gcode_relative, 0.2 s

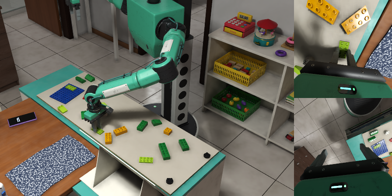R 404 -373 324, -1 0 -100, 0 100 0, 110. L 611 362 31, -1 1 -100, 93 36 0, 25. Base. Camera 1081 1679 1224, -40 -70 -59, -86 51 -1

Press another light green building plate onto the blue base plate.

T2 G91 G1 X0.0 Y0.0 Z0.0 A0.0 B0.0 C0.0 S0.0
